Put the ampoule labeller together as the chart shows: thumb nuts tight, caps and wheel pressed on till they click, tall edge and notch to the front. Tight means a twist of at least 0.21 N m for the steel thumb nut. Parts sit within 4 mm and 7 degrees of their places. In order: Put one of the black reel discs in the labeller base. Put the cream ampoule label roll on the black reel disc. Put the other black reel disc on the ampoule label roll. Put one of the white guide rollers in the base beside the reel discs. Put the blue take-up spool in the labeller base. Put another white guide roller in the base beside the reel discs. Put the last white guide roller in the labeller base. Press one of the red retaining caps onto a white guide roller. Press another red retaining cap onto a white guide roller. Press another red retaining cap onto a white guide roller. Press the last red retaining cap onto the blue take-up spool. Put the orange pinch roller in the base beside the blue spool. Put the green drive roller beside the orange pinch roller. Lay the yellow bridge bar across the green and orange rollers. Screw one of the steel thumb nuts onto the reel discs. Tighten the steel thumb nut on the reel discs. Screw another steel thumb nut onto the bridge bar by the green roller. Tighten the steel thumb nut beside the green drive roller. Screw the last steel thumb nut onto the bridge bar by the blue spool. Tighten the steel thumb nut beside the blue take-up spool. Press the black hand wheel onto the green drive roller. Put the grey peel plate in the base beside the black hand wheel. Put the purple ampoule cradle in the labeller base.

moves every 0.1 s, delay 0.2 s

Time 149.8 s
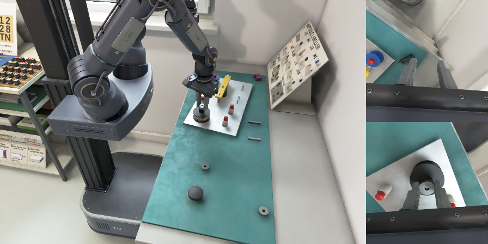C541 R520660458500600500432500574025e483540426 L508634563500600500466500594038e450524551

R498501500500556501500
R498501500500556501500
R498501501500556500500
R498501501500557500500
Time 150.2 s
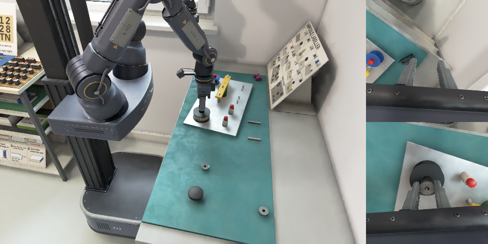C541 R520660458500600500508500600025e479538435 L508634563500600500466500594038e450524551

R498501501500556500500
R499501501500556501500
R499501501501557501500
R499501501500556500500
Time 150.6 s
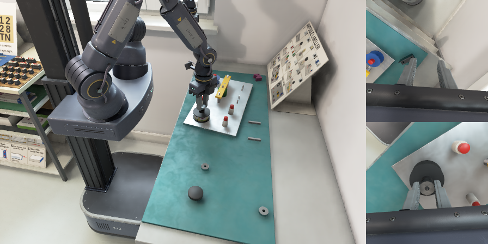C541 R520660458500600500579500562025e476538445 L508634563500600500466500594038e450524551

R499501501500556500500
R499501501500557500500
R499501500500557500500
R499501500500556500500
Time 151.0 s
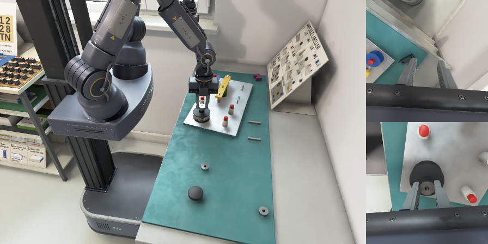C541 R520660458500600500599500485025e473539454 L508634563500600500466500594038e450524551

R499501500500552500515
R500501500500533500509
hold
hold
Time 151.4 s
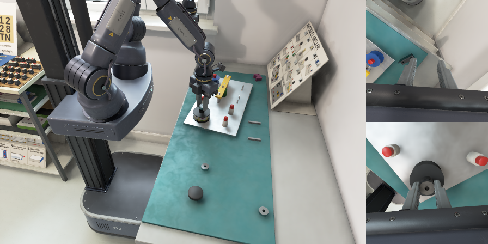C541 R520660458500600500561500421025e469542464 L508634563500600500466500594038e450524551

hold
hold
R498499499500497500500
R498499500500477500500
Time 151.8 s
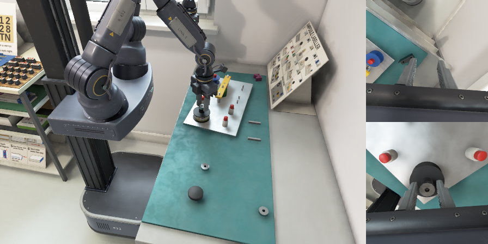C541 R520660458500600500558500418034e469543466 L508634563500600500466500594038e450524551

R498499500500455500500
R499499499501445500500
R499500499501442500500
R499500499500441499500
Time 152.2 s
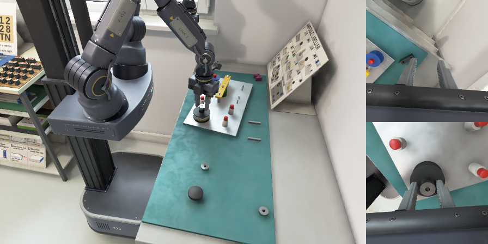C541 R520660458500600500586500450034e470542462 L508634563500600500466500594038e450524551

R498499500500442499500
R498499500500442500500
R499499499500442500500
R499499499501443500500
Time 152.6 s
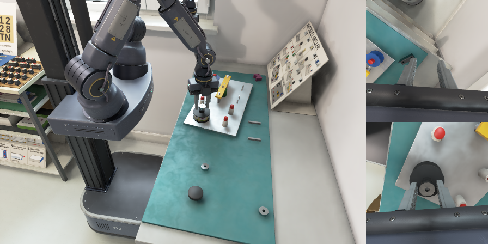C541 R520660459500600500594500533034e474539452 L508634563500600500466500594038e450524551

R498499499500442500500
R499499499500442500500
R499499499500443500500
R499499498500443500500
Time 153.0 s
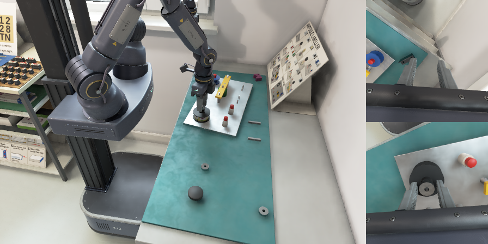C541 R519660458500600500537500593034e477538441 L508634563500600500466500594038e450524551

R499500499500442500500
R499500499501443500500
R500499499501443500500
R499499499500443499500
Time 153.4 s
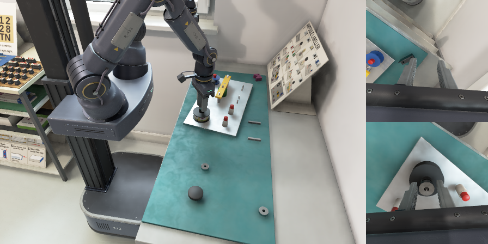C541 R520660458500600500453500588034e481539431 L508634563500600500466500594038e450524551

R500499499500442499500
R499500499500442500500
R499500499500442500500
R499500500500442499500
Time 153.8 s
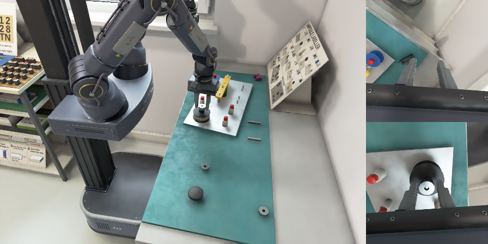C541 R520660458500600500403500524034e484541422 L508634563500600500466500594038e450524551

R500499500501442499500
R499499499500443500500
R500500499500443500500
R499500500500442500500
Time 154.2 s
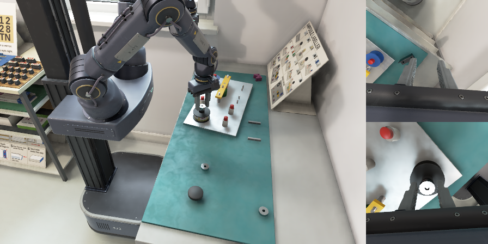C541 R520660458500600500418500442034e488546413 L508634563500600500466500594038e450524551

R499499500500443500500
R499499500500442499500
R499500500501442499500
R499500500501443500500
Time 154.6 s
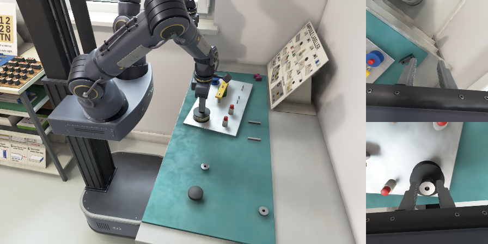C541 R520660458500600500491500400034e491551406 L508634563500600500466500594038e450524551

R499500500500445500466
R499499500500465499500
R498499500500488500500
R499499500500498500500
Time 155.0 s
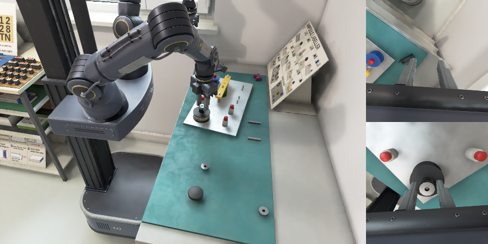C541 R520660458500600500564500423034e493556400 L508634563500600500466500594038e450524551

hold
hold
R499500500500504500500
R499500500500524500500
R499500499500545500500
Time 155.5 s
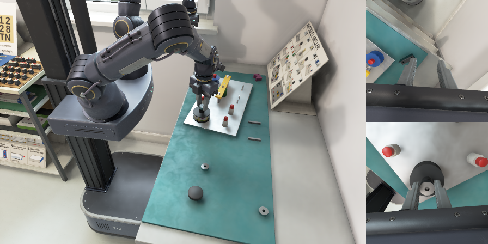C541 R520660458500600500568500426026e493557400 L508634563500600500466500594038e450524551

R499500499501555500500
R499500499500558500500
R499500499500558501500
R498500499500558501500
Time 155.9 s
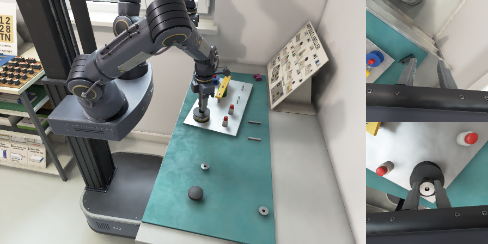C541 R520660458500600500519500402025e492553403 L508634563500600500466500594038e450524551

R498500499500557500500
R498500500500559500500
R498500500500558501500
R498500500500558500500
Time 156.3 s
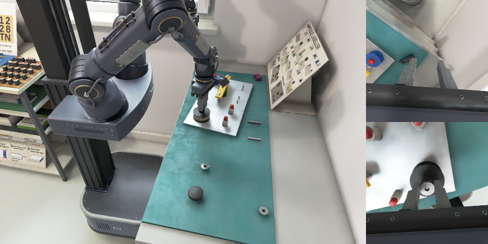C541 R520660458500600500439500421025e489548410 L508634563500600500466500594038e450524551

R498500500500558500500
R498500500500558501500
R498500500500557501500
R498500500500554500500
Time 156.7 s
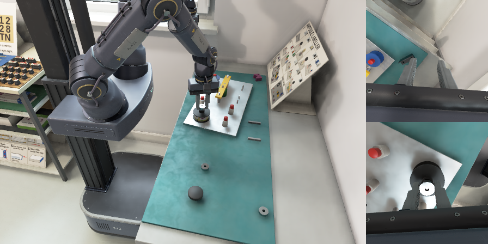C541 R520660458500600500400500495025e486543418 L508634563500600500466500594038e450524551

R499500500500535500500
R499500500501513500500
hold
hold
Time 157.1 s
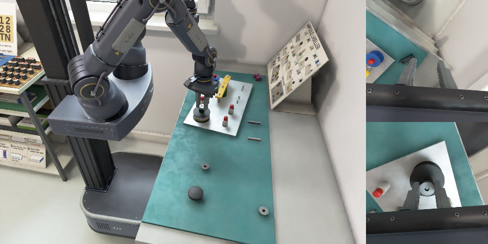C541 R520660458500600500421501561025e483540425 L508634563500600500466500594038e450524551

R499500500500523501500
R499500500500547501500
R499500501500558500500
R499500501500559500500
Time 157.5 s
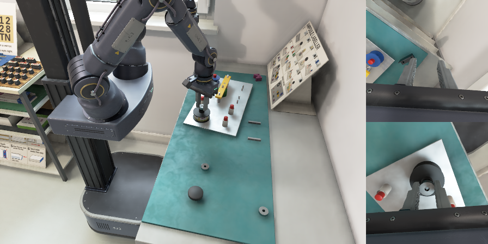C541 R520660458500600500431500572025e483540427 L508634563500600500466500594038e450524551

R499500501500559500500
R499500501500558500500
R499500500500557500500
R499500500500557500500
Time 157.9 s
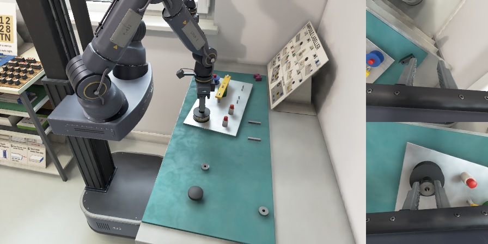C541 R519660458500600500510500600025e479538436 L508634563500600500466500594038e450524551

R499500500500558500500
R499501500500558500500
R499501500500558500500
R499501500501558500500
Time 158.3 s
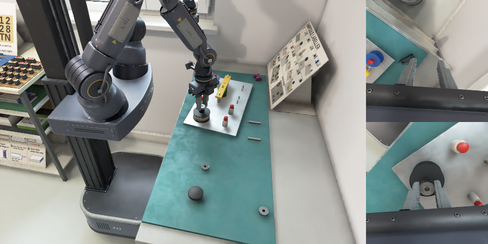C541 R520660458500600500581500559025e476538446 L508634563500600500466500594038e450524551

R499501500501557500500
R499501500500556501500
R499501499500556501500
R499501499500555500514
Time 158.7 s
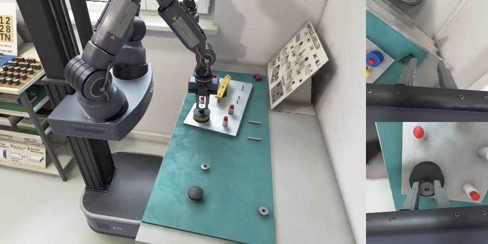C541 R520660458500600500597500476025e472540457 L508634563500600500466500594038e450524551

R499501500500533500509
R499501500500512500500
hold
hold
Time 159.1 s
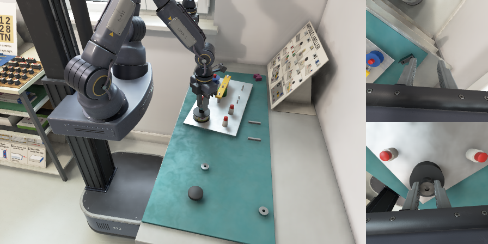C541 R520660458500600500558500419025e469543466 L508634563500600500466500594038e450524551

hold
R498499498500496500500
R498499499500477500500
R498499499500455500500
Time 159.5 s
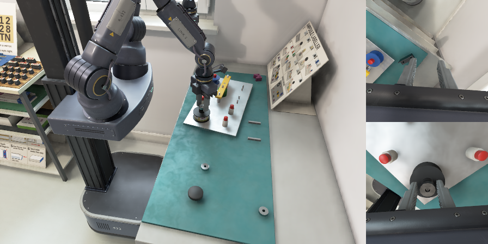C541 R520661459500600500557500418034e469543466 L508634563500600500466500594038e450524551

R499499499501443500500
R499499499501441500500
R499499500500443500500
R498499500500442499500
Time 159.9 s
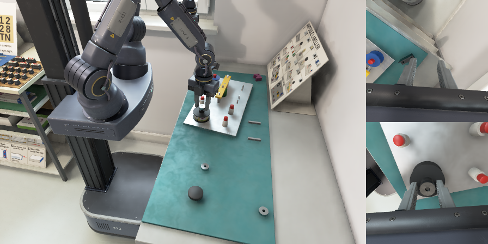C541 R520661458500600500592500460034e471541459 L508634563500600500466500594038e450524551

R499500499500441499500
R499500498500442500500
R499499499500443500500
R499499499500442500500
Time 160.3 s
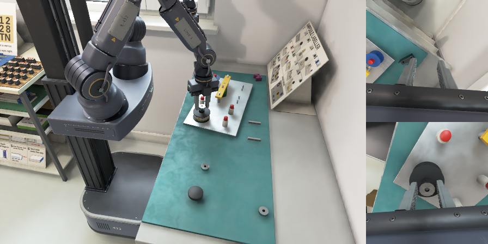C541 R520661458500600500590500543034e475538449 L508634563500600500466500594038e450524551

R499499499500442500500
R499499499500443500500
R499499499501443500500
R499500499501442500500
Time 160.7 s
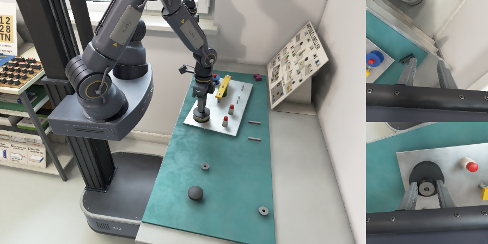C541 R520661458500600500527500596034e479538439 L508634563500600500466500594038e450524551

R499500499500442500500
R499499499500443499500
R499499499500442499500
R499500499500443500500
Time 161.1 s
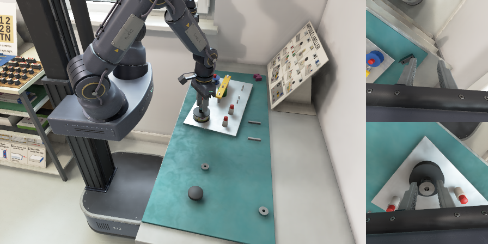C541 R520661458500600500445500584034e482540429 L508634563500600500466500594038e450524551

R499500499500442500500
R500499499500443500500
R499499499500441499500
R499500500501443499500
